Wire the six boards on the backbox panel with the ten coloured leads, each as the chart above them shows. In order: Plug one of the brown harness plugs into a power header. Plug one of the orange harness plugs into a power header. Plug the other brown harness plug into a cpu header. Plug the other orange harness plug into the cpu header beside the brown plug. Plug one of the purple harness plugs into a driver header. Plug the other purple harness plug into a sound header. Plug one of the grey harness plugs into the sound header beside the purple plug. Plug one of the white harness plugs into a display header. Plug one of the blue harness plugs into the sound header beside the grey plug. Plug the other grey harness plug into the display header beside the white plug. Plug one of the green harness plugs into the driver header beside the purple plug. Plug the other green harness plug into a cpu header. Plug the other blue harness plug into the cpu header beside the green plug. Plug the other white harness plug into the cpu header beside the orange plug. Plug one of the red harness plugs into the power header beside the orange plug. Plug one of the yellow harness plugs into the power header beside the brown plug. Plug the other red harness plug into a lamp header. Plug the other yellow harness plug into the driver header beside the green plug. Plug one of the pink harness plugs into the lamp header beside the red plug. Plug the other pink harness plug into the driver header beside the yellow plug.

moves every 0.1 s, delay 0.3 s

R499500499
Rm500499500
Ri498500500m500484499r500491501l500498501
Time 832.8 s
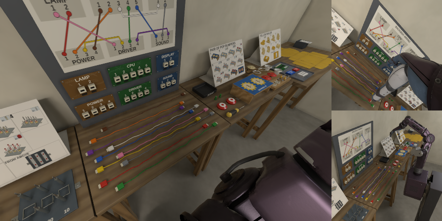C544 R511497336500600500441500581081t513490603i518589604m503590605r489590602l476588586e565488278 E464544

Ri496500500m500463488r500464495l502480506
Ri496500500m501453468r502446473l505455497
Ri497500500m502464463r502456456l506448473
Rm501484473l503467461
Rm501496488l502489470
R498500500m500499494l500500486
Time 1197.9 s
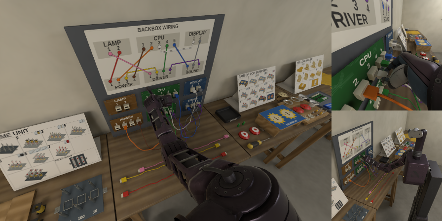C543 R494626414480571567594495533005t510529603i513554605m505537553r491536547l482535543e504608314 E460543

R494499505497499499500
R496505502508499504500t510531483i510460475
R496509502514499506500
R496509502513500506500
R495503504503500501500
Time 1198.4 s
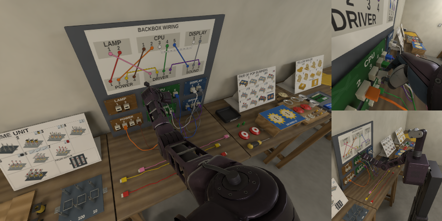C543 R494625414485581557594494533004t511529603i512555606m505537553r491536547l482535543e502604318 E460543

R495497505492500496500
R495494507486500494500
R495495507487500495500
R495499505498499499500
R496503502507499503500
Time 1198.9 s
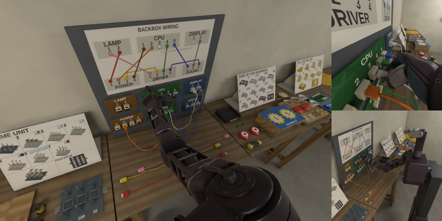C543 R494626414483578561594495533005t512529603i513554605m505537553r491536547l482535543e502603318 E460543

R497504501508500504500
hold
hold
hold
hold
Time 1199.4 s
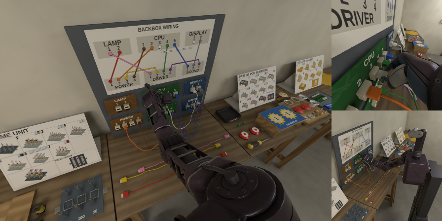C543 R494625414483577561595496532005t512529603i513554605m505537553r491536547l482535543e502604317 E460543

hold
hold
R496503502505499501500
R496505502509499503500
R496502503502500501500
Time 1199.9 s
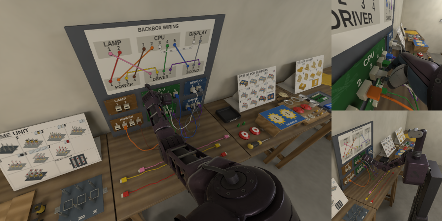C543 R494626414483577561595496532005t512529603i513554605m505537553r491536547l482535543e502604317 E460543

R496499504493500497500
R496497505489500495500
R496496505490500496500
R496499504498500500500
R496502502507500503500t509531483
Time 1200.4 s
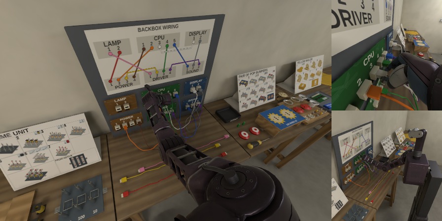C543 R494626415484579559594494532005t513529603i513554605m505537553r491536547l482535543e501603318 E460543

R497505501511500505500
R496506502510499505500
R496503504502499501500
R495500505494500498500
hold
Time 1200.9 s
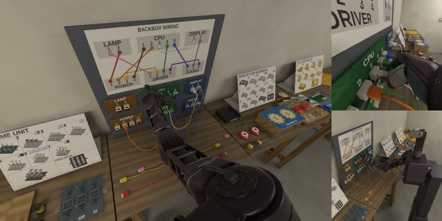C543 R493626415481573566595496532005t513529603i513554605m505537553r491536547l482535543e502606316 E460543

R495500505498500499500
hold
hold
R498500501t507525489i507468484
R500499498500500500500t503509498i502488497
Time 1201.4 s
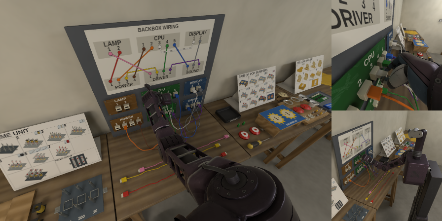C543 R493626415483577561595495532005t513529603i513554605m505537553r491536547l482535543e501603318 E460543

R500499498t500499500i500501500
R499499498t500498499i500504500
R501498495t500496499i500505499
R503496490t500492500i500506499m500499504r500500501l500499503
R506493484t500493501i500504500m500500505r500498505
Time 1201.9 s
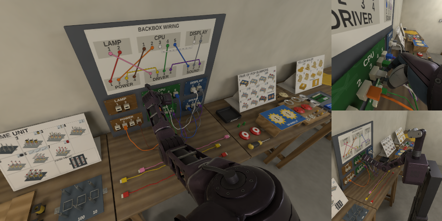C543 R494625413483577561595495532009t513526603i512557606m505537553r491536547l482535543e502604315 E460543

R508491480i500501500m500500506r500499504l501498505
R507491480m500500505l500499502
R506493483t500500501i500498500m500500504r501499503l501498503
R503496490m500500502l501499502
Rm500500502r500499503
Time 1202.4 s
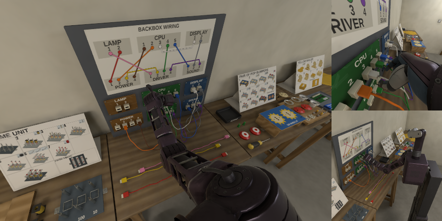C543 R497622406483577561595495532018t513518604i513561605m505537559r491535551l482533547e504610310 E460543

Rl500500501
hold
Rr500501501l500500501
R500499498
Rl500501501
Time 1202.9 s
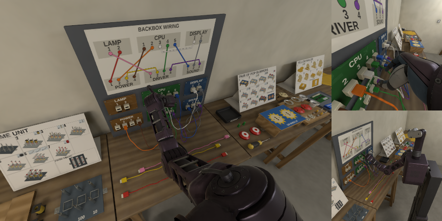C543 R498621404483577561595495532017t513519605i513560605m505536562r492534555l482532550e505612308 E460543

R501499496500497501500
R503499493500494501500
R506498488500489501500
R508498484501485501500
R509497482501482502500
R509497482501481502500
R508498482500481502500
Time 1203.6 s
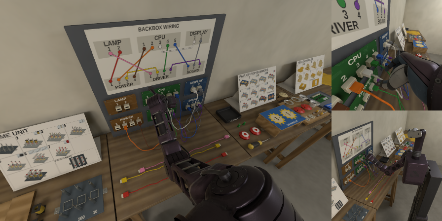C543 R500621400475577559590497543017t513519605i513560605m505537562r492534555l482533550e511617303 E460543

R508498482500481502500
R508497482501481502500e536506489
R508497483501481502500
R508498483500481502500
R508498482500481502500
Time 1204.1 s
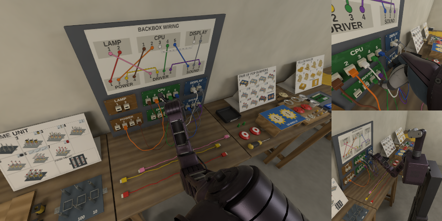C543 R504620390452575546568499573017t513519605i513560605m505537562r492534555l482533550e527622296 E460543

R507496482501481502500
R507493481501481502500
R507485479500482502500e545486497
R506479478500483501500e553478500
R504480481500487501500e546477501
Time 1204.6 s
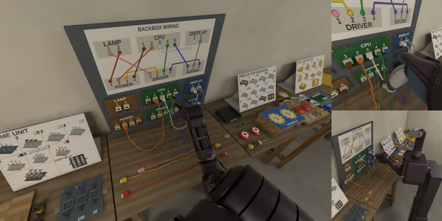C543 R508618380437573527538499592017t513519605i513560605m505537562r492534555l482533550e545622291 E460543

R502484487500491501500e533481501
R500491493e517488501
hold
hold
hold
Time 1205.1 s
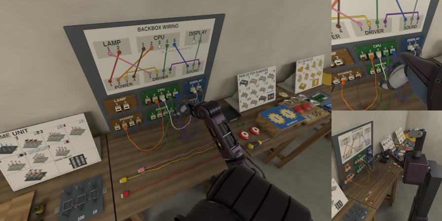C543 R510610372432572514519499598017t513519605i513560605m505537562r492534555l482533550e564612291 E460543

hold
hold
R499500500
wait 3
B501502500
B503509500
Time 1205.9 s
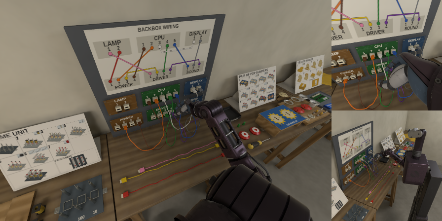C543 R510610372432572514519500598017t513519605i513560605m505537562r492534555l482533550e564612291 E460543

B506519500
B509530500
R494499498500500500500 B512539500
B514547500
B516554500
B518559500
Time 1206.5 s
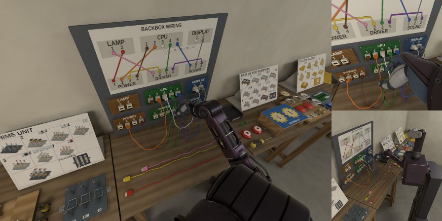C543 R509610371431571513519500598017t513519605i513560605m505537562r492534555l482533550e560612289 E460543

B520562500
B520563501
R498500500 B519563501
B519562500
B518559500
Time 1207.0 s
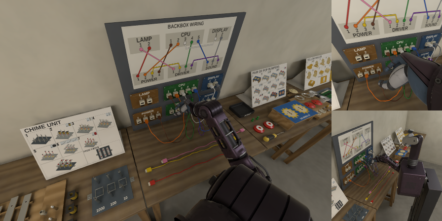C543 R509610372431571513519500598017t513519605i513560605m505537562r492534555l482533550e560612290 E460543

B516553500
B514546500
B512539500
B510531500
B507521500
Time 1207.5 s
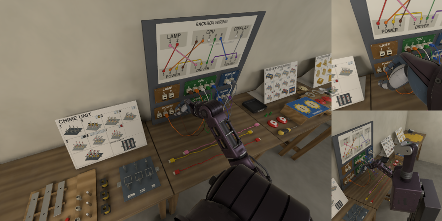C543 R510610372431571513519500598017t513519605i513560605m505537562r492534555l482533550e563612290 E460543

B503510500
hold
hold
hold
hold
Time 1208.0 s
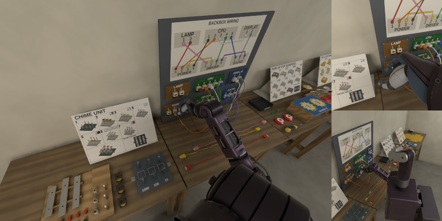C543 R510610372432572513519500598017t513519605i513560605m505537562r492534555l482533550e566612291 E460543

hold
hold
hold
hold
hold
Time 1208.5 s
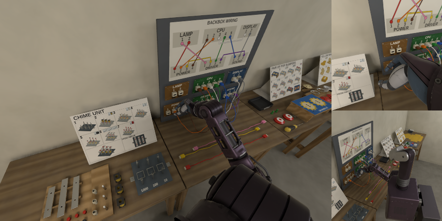C543 R510610372431571513519500598017t513519605i513560605m505537562r492534555l482533550e564612291 E460543

R499504499e500504500
R498510499e500510500
R498516499e500516500
R499521499e500520499
R499526500e500523497
